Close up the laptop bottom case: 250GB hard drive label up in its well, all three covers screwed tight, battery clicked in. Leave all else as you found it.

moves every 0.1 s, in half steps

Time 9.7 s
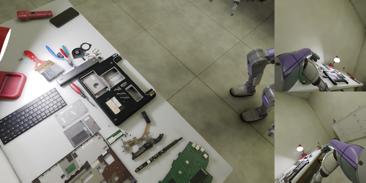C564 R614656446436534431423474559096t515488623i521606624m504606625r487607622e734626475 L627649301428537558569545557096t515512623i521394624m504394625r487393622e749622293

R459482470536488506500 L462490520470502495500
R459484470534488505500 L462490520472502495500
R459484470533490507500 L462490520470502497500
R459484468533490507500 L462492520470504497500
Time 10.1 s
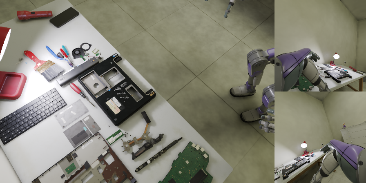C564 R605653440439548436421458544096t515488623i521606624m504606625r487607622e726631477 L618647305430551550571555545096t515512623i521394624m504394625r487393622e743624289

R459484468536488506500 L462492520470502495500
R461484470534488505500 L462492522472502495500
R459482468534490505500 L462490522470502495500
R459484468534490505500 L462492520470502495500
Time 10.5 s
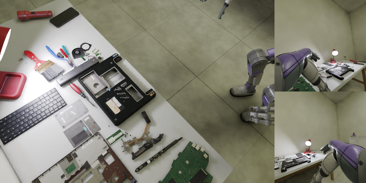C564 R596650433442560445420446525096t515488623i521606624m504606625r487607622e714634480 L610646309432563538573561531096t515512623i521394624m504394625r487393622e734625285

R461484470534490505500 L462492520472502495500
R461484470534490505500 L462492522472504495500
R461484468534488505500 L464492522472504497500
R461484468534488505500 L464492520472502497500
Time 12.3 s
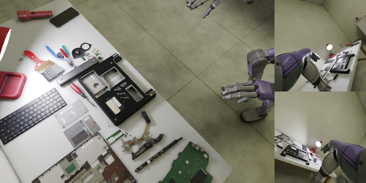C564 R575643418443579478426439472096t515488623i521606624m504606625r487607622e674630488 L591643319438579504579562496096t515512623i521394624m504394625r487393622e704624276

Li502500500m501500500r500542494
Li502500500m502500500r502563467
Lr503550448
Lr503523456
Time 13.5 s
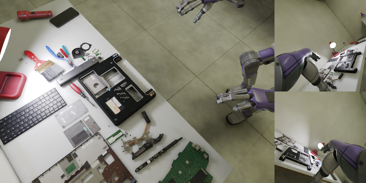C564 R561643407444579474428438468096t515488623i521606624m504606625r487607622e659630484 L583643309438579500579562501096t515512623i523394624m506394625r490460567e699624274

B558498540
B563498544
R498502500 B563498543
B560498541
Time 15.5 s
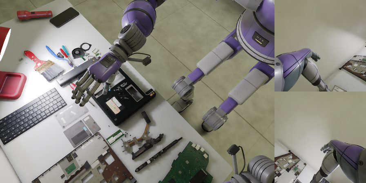C564 R475643314462579452451439438096t515488623i521606624m504606625r487607622e526630426 L538643236445579472570562536096t515512623i523394624m506394625r490460567e658624258

B519494515
hold
hold
hold
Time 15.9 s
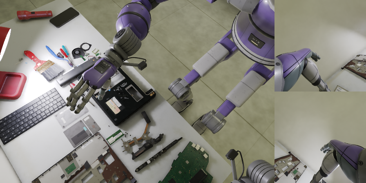C564 R473643310463579451452439438096t515488623i521606624m504606625r487607622e520630421 L538643234446579471569562537096t515512623i523394624m506394625r490460566e656624257

hold
hold
hold
hold
R500508500e506512497 L500508500e499516508
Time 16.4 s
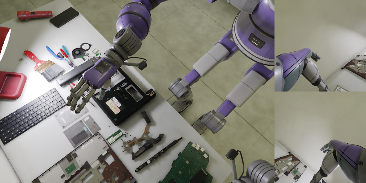C564 R473643310463579451452439438096t515488623i521606624m504606625r487607622e520630421 L538643234446579471569562538096t515512623i523394624m506394625r490460566e657624257

R500522500e513536493 L500522500e496542518
R500540500e517558490 L500540500e496568524
R500550500e519568490 L498550500e493578525
R498558500500500498500e521570488 L498558498500500500500e493580529
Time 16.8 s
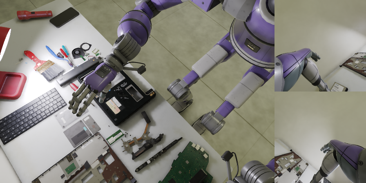C564 R473651310463579451452439437096t515488623i521606624m504606625r487607622e524641420 L538651234446579471569562538096t515512623i523394624m506394625r490460566e656636261

R500550500e515562489 L500550498e494568521
R500542498500500500500e509556493 L500542500e495562514
R500538500e505554494 L500538500e495558512
R500540500e507556493 L500540500e495560512
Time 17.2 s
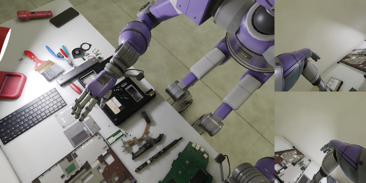C564 R473661310463579451451439437096t515488623i521606624m504606625r487607622e526653418 L538661234446579471569561538096t515512623i523394624m506394625r490460566e655650265

R500536500e509556493 L500538500e495560514
R500530500500500502500e505552492 L500530500e493558511
R500516500e503542492 L500516500e493548509
Re503522494 Le495526508
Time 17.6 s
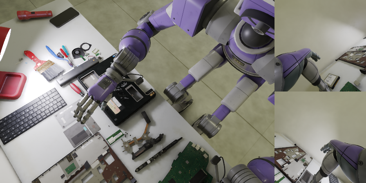C564 R473667310463579451452439437096t515488623i521606624m504606625r487607622e527664417 L538667234446579471569561538096t515512623i523394624m506394625r490460566e653662267

L502498500
hold
hold
hold
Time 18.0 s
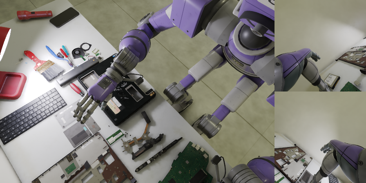C564 R473667310463579451452439437096t515488623i521606624m504606625r487607622e527665416 L538667234446579471569562538096t515512623i523394624m506394625r490460566e653662268

L492504495500506496500t500495501i500508501m500506500
L483506488499516490500t500489501m500511500
L478508482500524484500t500492501i501507501m500505500
L476510478500526480500t500495500i501503500m500505500
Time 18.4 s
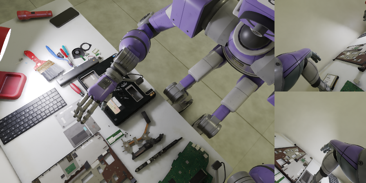C564 R473667310463579451452439437096t515488623i521606624m504606625r487607622e527665416 L535668232449582476577557530086t515503624i523403625m506402625r490460566e652656258

L474510475500528480500t500491501i500506500m500505500r500500499
L474512475500528478500t500499500i500501500m500502500
L474510475500528478500
L475510473500528478500m500499500
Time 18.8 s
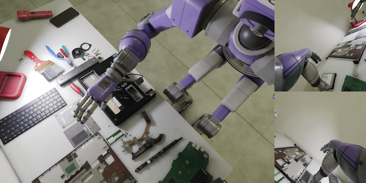C564 R473667310463579451452439437096t515488623i521606624m504606625r487607622e527665416 L530671228457589484588545515079t515499625i524406626m506405625r490460566e646642243

L475510473502528480500
L472510475502528480500
L472510477500530480500
L472510479500530480500
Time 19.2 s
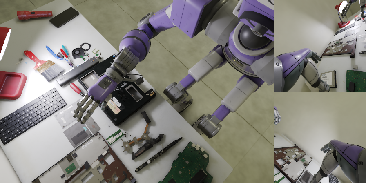C564 R473667310463579451452439437096t515488623i521606624m504606625r487607622e527665416 L525673222470595493595529494082t515501624i524405626m506404625r490460566e634636236

L470510479500530480500
L470512479500528480500
L470514477500528478500
L472518477498528478500
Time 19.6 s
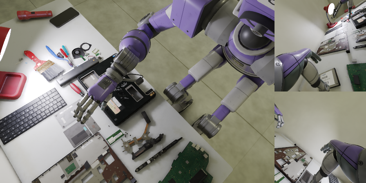C564 R473667310463579451452439437096t515488623i521606624m504606625r487607622e527665416 L519676217484599498595515473082t515501624i524405626m506404625r490460566e617635235

L470526477498528478500
L474534479500526480500
L483544486499518488500
L493552493499508494500
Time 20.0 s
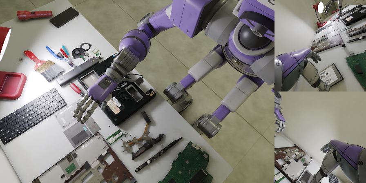C564 R473667310463579451452439437096t515488623i521606624m504606625r487607622e527665416 L514683213497600500590502456082t515501624i524405626m506404625r490460566e599633237

L498540498498502498500
L500520498
hold
hold
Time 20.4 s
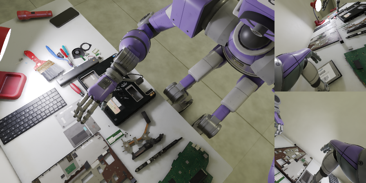C564 R473667310463579451452439437096t515488623i521606624m504606625r487607622e527665416 L514689213498600499589501455082t515501624i524405626m506404625r490460566e597635238

L500500500
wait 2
L500502500
L500508500
L500510500
L500512500
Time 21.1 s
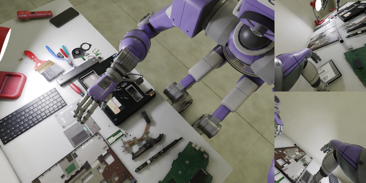C564 R473667310463579451452439437096t515488623i521606624m504606625r487607622e527665416 L514690213498600499589501455082t515501624i524405626m506404625r490460566e597635238

L500512502
L500512502
L500510500
L500510500
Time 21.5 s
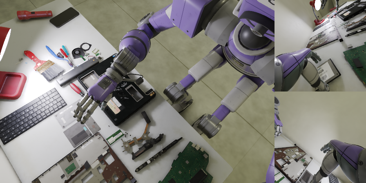C564 R473667310463579451452439437096t515488623i521606624m504606625r487607622e527665416 L514692213498600499589501455082t515501624i524405626m506404625r490460566e596636239

L500512500
L500512500
L498510500
L498510500
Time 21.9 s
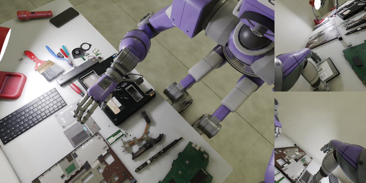C564 R473667310463579451452439437096t515488623i521606624m504606625r487607622e527665416 L514695213498600499589501455082t515501624i524405626m506404625r490460566e595637239

L500510500
L502510500
L500510500
L500500500
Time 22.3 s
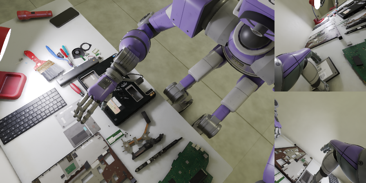C564 R473667310463579451452439437096t515488623i521606624m504606625r487607622e527665416 L514696213498600499589501455082t515502624i524405626m506405625r490460566e595637240

hold
Lm501500500
hold
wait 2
L502500500t500498500m500501500
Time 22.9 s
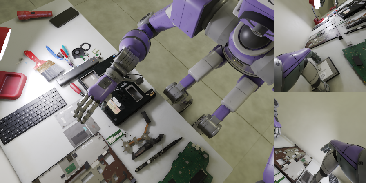C564 R473667310463579451452439437096t515488623i521606624m504606625r487607622e527665416 L514696213498600499589501455082t515502624i524405626m507405625r490460566e595637240

Lt500493500i500506500m500507500
L500502500t500488500i500511500m500512500
Lt500494500i500511500m500505500
Lt500495500i500504500m500505500
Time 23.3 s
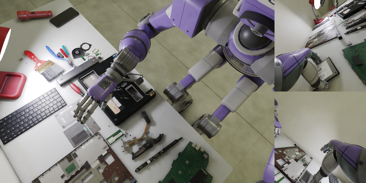C564 R473667310463579451452439437096t515488623i521606624m504606625r487607622e527665416 L514696213498600499589501455068t515496624i524413626m507413625r490460566e595637240

Li500499500m500501500
Lt500489501i499502500m499504500r500499499
Lt501482500i499506500m499507499r500500497
Lt501480499i499508500m500509499r500500497
Li500508500r500500497
Li500508500m500509499r500500497
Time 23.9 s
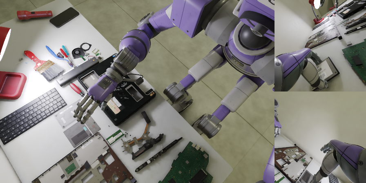C564 R473667310463579451452439437096t515488623i521606624m504606625r487607622e527665416 L514696213499600499589501455065t515494625i523414626m507414625r490460562e595637240

Lt500481499r500500497
Lr500500497
hold
L500494502r500499498
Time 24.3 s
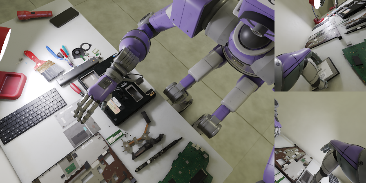C564 R473667310463579451452439437096t515488623i521606624m504606625r487607622e527665416 L514696213498600499589501455065t515494624i524414626m506414625r490460559e595637240

L500482500
L500472500
L500468500r500499498
L500478500
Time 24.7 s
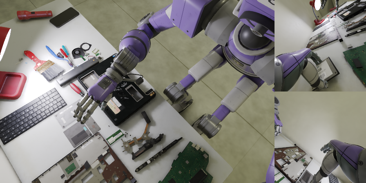C564 R473667310463579451452439437096t515488623i521606624m504606625r487607622e527665416 L514691213498600499589501455065t515494624i524414626m506414625r490459557e597636239

hold
L500498500
hold
hold
R500500502500498500500 L500482504500498500500
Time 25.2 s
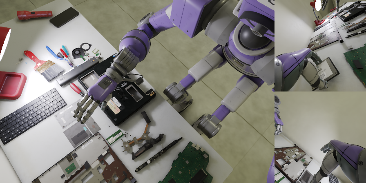C564 R473667310463579451452439437096t515488623i521606624m504606625r487607622e527665416 L514690213498600499589501455065t515494624i524414626m506414625r490458556e597636238

R500500502500496500500 L499456508500496500500
R500500504500492500500 L499450526497486506500
R499500506500490500500 L499464554495476512500
R499500506500490500500 L501482572494468516500
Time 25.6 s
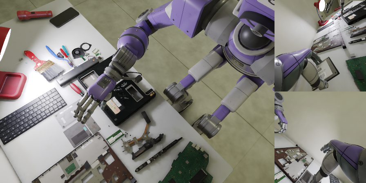C564 R473667310465579450455439435096t515488623i521606624m504606625r487607622e525661420 L514682217496600497592503462065t515494624i524414626m506414625r490458556e606636236

R499500506500490500500 L498488578494466518500
R499500506500488500500 L498494578494466518500
R499500506500488500500 L498496578494468518500
R499500506500488500500 L498494582494468518500
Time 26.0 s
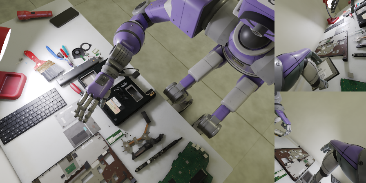C564 R473667312469579447461439431096t515488623i521606624m504606625r487607622e521655424 L513680235484598488598514487065t515494624i524414626m506414625r490458556e618642238

R499500506500488500500 L496494584494466516500
R499500506500488500500 L495494586497464514500
R499500506500490500500 L495494590499462514500
R499500506500490500500 L495492592501462512500e464562557
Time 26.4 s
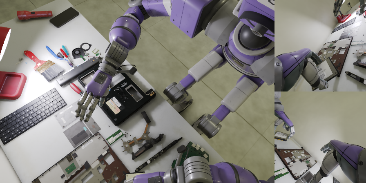C564 R473667313473579445466439429096t515488623i521606624m504606625r487607622e516648428 L512679251478596482597524509065t515494624i524414626m506414625r490458556e618653246

R499500506500488500500 L492494598503462508500e449562565
R497500506500488500500 L492494602506462505500e436560576
R499500506500488498500 L494492604508464503500e429554585
R499500506500488498500 L493490610510464501500t502481499r500499500e422546593
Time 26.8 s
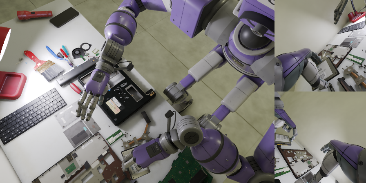C564 R473667314479579443473439426096t515488623i521606624m504606625r487607622e511638431 L511677274478595479587529539065t515494624i524414626m506414625r490458556e606666262

R499500506500490500500 L493492610512464499500e420536598
R500500504500490500500 L492494598512468499500e431524592
R500500504500492500500 L494496578510476499500e446512575
L497498552506484499500e465504551
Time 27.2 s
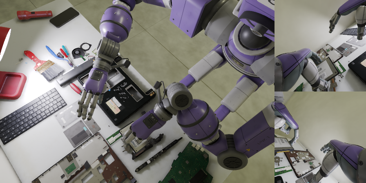C564 R473667315483579441478439424096t515488623i521606624m504606625r487607622e506630432 L510675294482597483576525561065t516494625i524414626m506414625r490457556e592672280

R500500502500498500500 L497500526502492498500
L499500508
hold
hold
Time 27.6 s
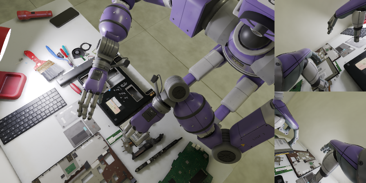C564 R473667315483579441479439424096t515488623i521606624m504606625r487607622e506629432 L510675298483597483573524563065t516494625i524414626m506414625r490457556e590672284

hold
B500499500
B500495500
B500491500
B500486500
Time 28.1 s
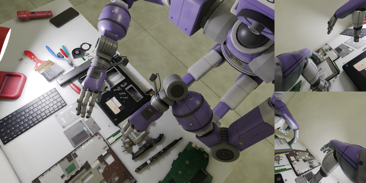C564 R471667317483579441479439424096t515488623i521606624m504606625r487607622e504629433 L508675300483597483574524563065t516494625i524414626m506414625r490457556e589672285

B500482500
B500478500
Lt500482499i499509500 B500475499
B500471499
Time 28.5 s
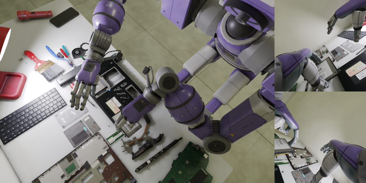C564 R466667323483579441479439424096t515488623i521606624m504606625r487607622e499629440 L503675306483597483574524563065t515494625i524414626m506414625r490457556e583672292

B500469500
B500466500
B500464500
B500463499
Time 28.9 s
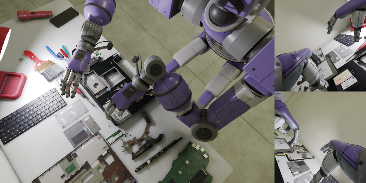C564 R455667336483579441479439424096t515488623i521606624m504606625r487607622e489629451 L492675319483597483574524563065t515494625i524414626m506414625r490457556e574672303

B500462499
B500461500
B500462500
B500461500
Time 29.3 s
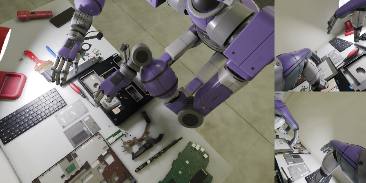C564 R446667347483579441478439424096t515488623i521606624m504606625r487607622e479629463 L483675329483597483574524563065t515494625i524414626m506414625r490457556e563672315

B499462499
B499464499
B500467500
B500469500
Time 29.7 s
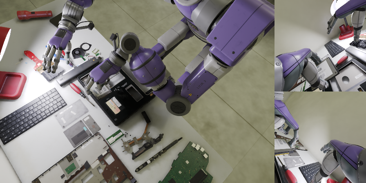C564 R435667360483579441478439424096t515488623i521606624m504606625r487607622e469629476 L472675343483597483574524563065t515494625i524414626m506414625r490457556e553672327

B500472500
B500476500
B500479500
B500483499
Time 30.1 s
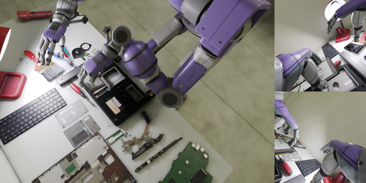C564 R428667368483579441478439424096t515488623i521606624m504606625r487607622e462629484 L465675351483597483574524563065t515494625i524414626m506414625r490457556e546672335

B500487499
B500491500
hold
hold
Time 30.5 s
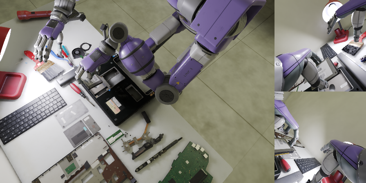C564 R426667371483579441478439424096t515488623i521606624m504606625r487607622e460629487 L463675353483597483574524563065t515494625i524414626m506414625r490457556e543672338

hold
L500512500
L500526500
L500538500
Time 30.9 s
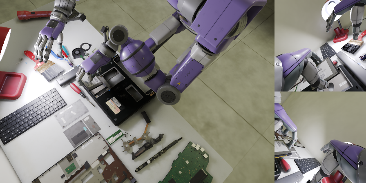C564 R426667370483579441478439424096t515488623i521606624m504606625r487607622e460629487 L463679353483597483574524563065t515494625i524414626m506414625r490457556e545672338

L498542500
L498534500
L500522500
hold
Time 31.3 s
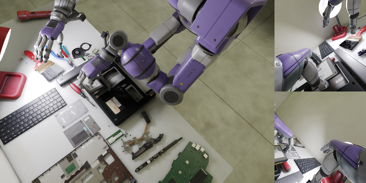C564 R426667370483579441478439424096t515488623i521606624m504606625r487607622e460629487 L463685353483597483574524563065t515494625i524414626m506414625r490457556e548674339

L500502500
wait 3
L498502502
L496504502
L496508502
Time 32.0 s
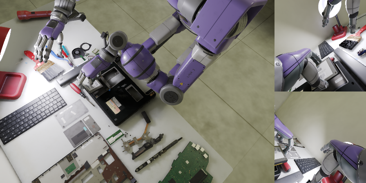C564 R426667370483579441478439424096t515488623i521606624m504606625r487607622e460629487 L463686353483597483574524563065t515494625i524414626m506414625r490457556e548674339

L496508502498502500500
L496510502
L498510500
L500512500e501498494
